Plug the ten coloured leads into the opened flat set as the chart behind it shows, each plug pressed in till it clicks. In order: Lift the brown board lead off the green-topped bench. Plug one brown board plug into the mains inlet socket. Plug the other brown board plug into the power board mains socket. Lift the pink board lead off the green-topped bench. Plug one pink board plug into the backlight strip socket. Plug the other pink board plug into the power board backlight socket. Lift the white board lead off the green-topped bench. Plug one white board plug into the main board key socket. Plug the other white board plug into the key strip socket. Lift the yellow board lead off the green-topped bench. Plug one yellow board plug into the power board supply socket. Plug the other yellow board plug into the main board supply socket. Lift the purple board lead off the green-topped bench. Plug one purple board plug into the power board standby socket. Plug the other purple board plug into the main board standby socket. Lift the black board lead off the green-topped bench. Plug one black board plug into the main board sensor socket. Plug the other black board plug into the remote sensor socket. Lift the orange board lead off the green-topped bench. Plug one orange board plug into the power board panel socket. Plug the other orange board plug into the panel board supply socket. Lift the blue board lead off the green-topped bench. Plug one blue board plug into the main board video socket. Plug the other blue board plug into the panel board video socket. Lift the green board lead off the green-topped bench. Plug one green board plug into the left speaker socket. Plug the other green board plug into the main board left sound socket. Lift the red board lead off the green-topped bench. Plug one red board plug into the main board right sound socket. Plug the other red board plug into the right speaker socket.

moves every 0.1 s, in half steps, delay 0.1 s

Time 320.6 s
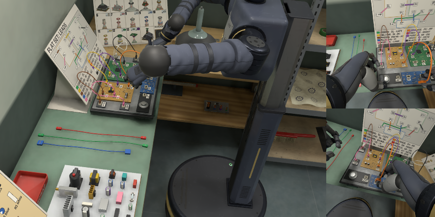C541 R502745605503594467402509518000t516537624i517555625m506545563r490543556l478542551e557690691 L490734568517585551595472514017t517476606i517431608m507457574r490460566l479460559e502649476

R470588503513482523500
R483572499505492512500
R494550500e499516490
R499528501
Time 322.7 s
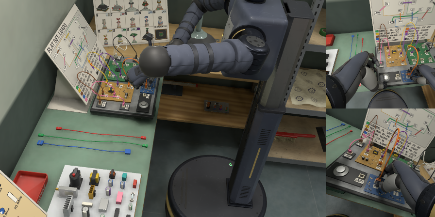C541 R497766605490596474402494518000t517537624i517555625m506545563r490543556l478542551e559701686 L491734568518584551595472513017t517476606i517431608m507457574r490460566l479460559e502649476

R501514501t503520492i502482492l500500501 L497500473492484497500e503488500
R501518501i503481491 L497500455488472495500e504480499
R503520503 L495500440482462495500
R503522503 L491498427478454493500
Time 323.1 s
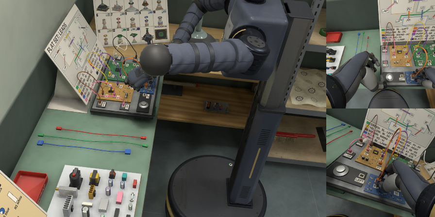C541 R497767605489596473402494518000t517538624i516555625m506545563r490543556l478542551e559702685 L490734560513587547591471529017t517476606i517430608m507457574r490460566l479460559e503645475

R501520501 L490500420475448493500
R501512501 L490500417474446491500
R501506501 L490504417474446491500
L490516420474448491500e497496508
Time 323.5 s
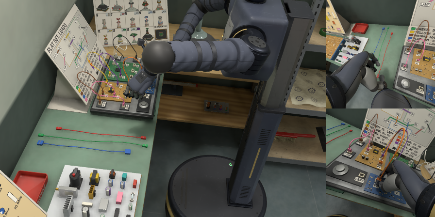C541 R497768605489596473402494518000t517538624i516555625m506545563r490543556l478542551e559702685 L488734542502594533571475566017t517476606i517430608m507457574r490460566l479460559e504643474

L490530423475450493500e494520503
L491552427476452494500e492550500
Rt502519493 L493572429478454493500e491570502
L492586434478458493500e493584501
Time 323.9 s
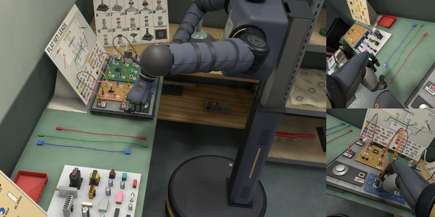C541 R497768605489596473402494518000t517538624i516555625m506545563r490543556l478542551e559702685 L486743525498599516540486590017t517476606i517430608m507457574r490460566l479460559e503652474

L493594439479460495500e495586507
L494602449483466496500e495574515
L495602461487476498500e499574517
L495584480493486498500e507574510
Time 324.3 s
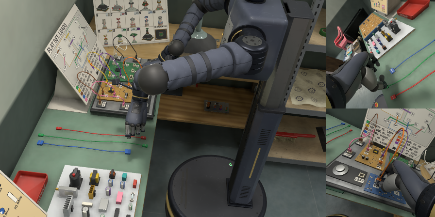C541 R497768605489596473402494518000t517538624i516555625m506545563r490543556l478542551e559702685 L485764512500600502514498599017t517476606i517430608m507457574r490460566l479460559e502670476

L497562494e507554507
L500540500
Rt501519493i504480492 L500520500
L499508501
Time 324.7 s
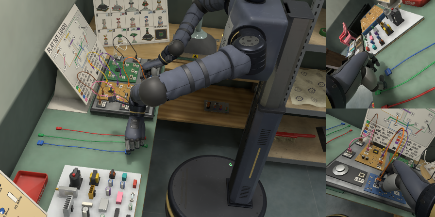C541 R497768605489596473402494518000t517538624i516555625m506545563r490543556l478542551e559702685 L484776510500600500509500600017t517476606i517430608m507457574r490460566l479460559e503678478

hold
L500500500
hold
hold
hold
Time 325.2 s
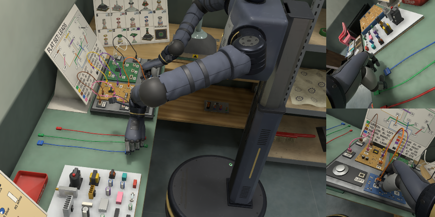C541 R497768605489596473402494518000t516538624i516555625m506545563r490543556l478542551e559702685 L484776510500600500510500600017t517476606i517430608m507457574r490460566l479460559e503678478

L499500501
hold
hold
L499500501
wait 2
Rt500510497i502489496 L496514501500492500500
Rt500501500i500499500 L494526503500486500500
Rt500499500i500501500 L497530503500488500500
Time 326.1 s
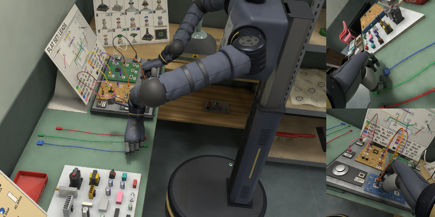C541 R497768605489596473402494518000t516537624i516556626m506545563r490543556l478542551e559702685 L484779511500600500504500600017t517476606i517430608m507457574r490460566l479460559e503680479

Rt500497500i500503500 L499528501
R500504500t500496500i500503500 L500522500
Rt499492500i499508500m500500502r500499502l500499501 L500514500
Rt499492500i499509500m500497504r500497503l501498505
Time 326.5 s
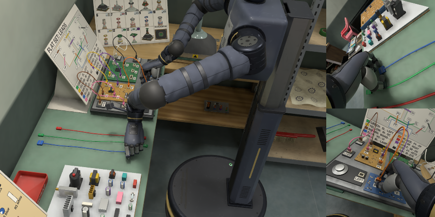C541 R497769606490596474402494518006t516532624i516560626m506545563r490543556l478542552e559702685 L484784511500600500502500600017t517476606i517430607m507457574r490460566l479460559e503683481

Rt499495500m500500505r500499505l500499503
Rt499499500i499502500m500498505r500499503l501498503
Ri500499500m500500507r500500502l501498503
R500498500t500499500i500499500r500500502 Lt500496500i500504500
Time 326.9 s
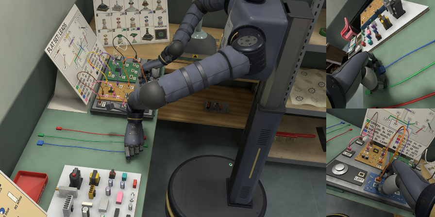C541 R497769606490596474402494518012t515528624i515567626m506542570r490541561l479539556e559703685 L484784511500600500502500600017t517476606i517430607m507457574r490460566l479460559e503683481

R501490504t500499500m500501504r500500502 L500502500t501495500
R501480510r500500502l500500501 Li501505500
R502466517r500500502l500500501 Li500504500
R503452521r500500502 Li500504500
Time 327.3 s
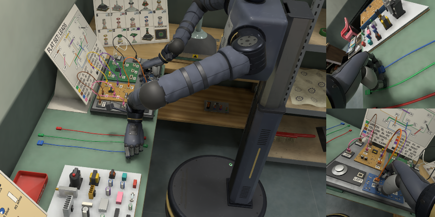C541 R498764608490596474402494518013t515527624i515566626m506543574r490541564l479538558e560700687 L483784511500600500502500600010t518471606i518435607m507457574r490460566l479460559e503683481

R507442523r500500502l500501501 Lt500498500i500504501
R509436522e510454526 Lt500501500i500501500
R506432522e510452526 Lt500499499i501502499m500500498r500500498l500500499
R507434520e513456523 Lt500496498i501504498m500500497r500500497l500500497
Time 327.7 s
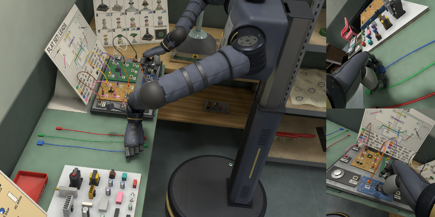C541 R499751613490596474402494518013t515527624i515566626m506543574r490541565l478539559e563690693 L484784511500600500502500600010t518472606i518437607m507457573r490460566l479460559e503683481

R506436519r500499501e513460521 Lt500495498m500500497r500500497
R505438514e510462518 Lt500494498i500506498m500500497r500500497l501500498
R500444506 Li501506498m500500497r500500497l501499498
R495454497 Lm500500497r500500497l501499498
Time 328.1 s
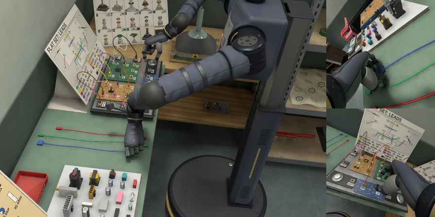C541 R500737616490596474402494518013t515527624i515566626m506543574r490540566l478539559e565683697 L484784511500600500502500600008t518470606i518437607m507457569r490460562l479460556e503683481

R487466482499498499500 L500500500m500500497r500500497l500500498
R479474471 L500496500i501507498m500500497r500499497l500500498
R473484457499498499500 L499492499
R469490450499498499500 L499486499m500499497r500499498l500499498
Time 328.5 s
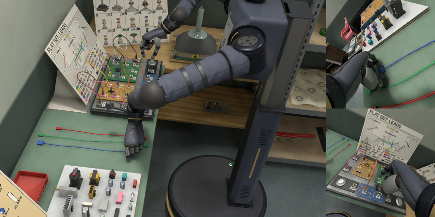C541 R496731610491596473402495517013t515527624i515566626m506543574r490540566l478539559e558684693 L484783511500600500502500600008t518470606i518437608m507457565r490459558l479460553e503683481

R466496444499498499500 L500480500
R465498440497498500500e436524455 L500474500
R464500439497498500500 L501462499t501495498i501507497m500499499r499499499l500499499
R464500439499498499500 L501446499
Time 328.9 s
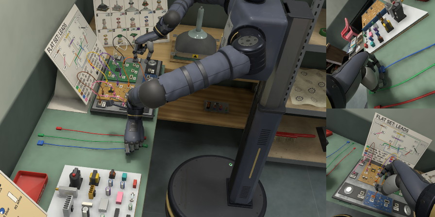C541 R488731597492595471401496515013t515527624i515566626m506543574r490540566l478539559e544690684 L483777511500600500502500600008t518470606i518437608m507455563r490459557l478458552e503679479

R464500439499498499500 L503422500500502503500
R464500439497498500500 L506402500500504508500
R465500440497498500500 L506388500501504510500
R465500440497498500500e455506447 L507382499501502510500
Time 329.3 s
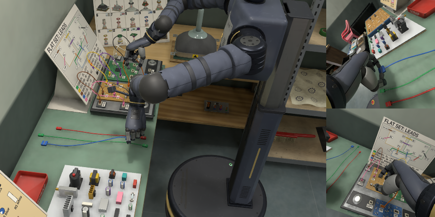C541 R480731583494595469401498513013t515527624i515566626m506543574r490540566l478539559e533694672 L484757511495600501505500600009t518470606i518437608m507455563r490458556l478458551e504667472

R464500439497498500500 L507380499499502511500
R462498440497498500500 L506380500499504511500
R465500440499498499500 L507380499501504510500e520432474
R465500440499498499500 L506378500501504510500e521416481
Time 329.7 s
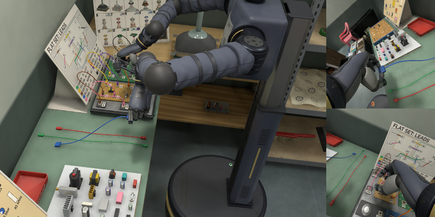C541 R472731570496595468401499512013t515527624i515566626m506543574r490540566l478539559e524695660 L485731511486599502507499600009t518470606i518437608m507455563r490458556l478458551e507652465

R465500440497498500500 L503380503499504511500e521398497
R465500443497498500500 L500382508499502511500e524398506
R473500455 L495384518501502513500e526406511
R479498468 L487386528502502514500e527410521
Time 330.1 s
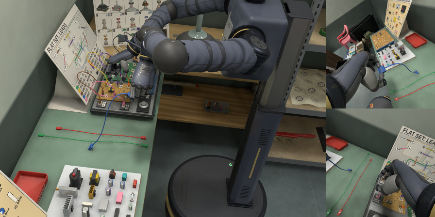C541 R465731558497594467401500510013t515527624i515566626m506543574r490540566l478539559e518695648 L485705512477597503510500600009t518470606i518437608m507455563r490458556l478458551e513631465

R488500481499500501500 L481388533501500516500e529406533
R493500490 L478388536501500516500e531414534
L478388538501500516500e536418537
L478392538501500516500e538428536
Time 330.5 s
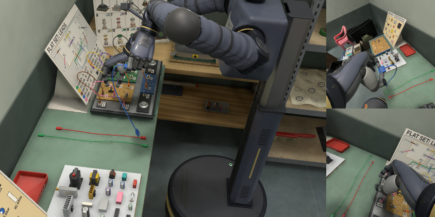C541 R463731555497594466401500510013t515527624i515566626m506543574r490540566l478539559e517695645 L480680520466594503510500600009t518470606i518437608m507455563r490458556l478458551e520612472

L481412530501500513500e532444530
L486436520502500509500e531454526
L492460512501500507500e522468518
L495476507e511484509
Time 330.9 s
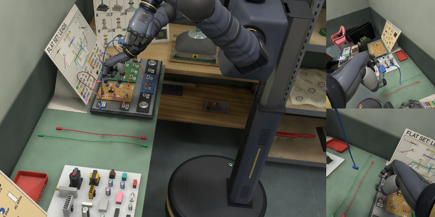C541 R463731555496594466401500510013t515527624i515566626m506543574r490540566l478539559e517695645 L477665525459591504510500600009t518470606i518437608m507455563r490458556l478458551e526602478

hold
L499498501
hold
hold
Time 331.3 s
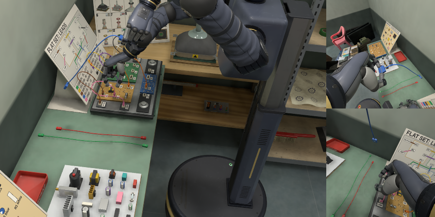C541 R463731555496594466401500510013t515527624i515566626m506543574r490540566l478539559e517695645 L476664526458591504510500600009t518470606i518437608m507455563r490458556l478458551e527601478

hold
hold
hold
hold
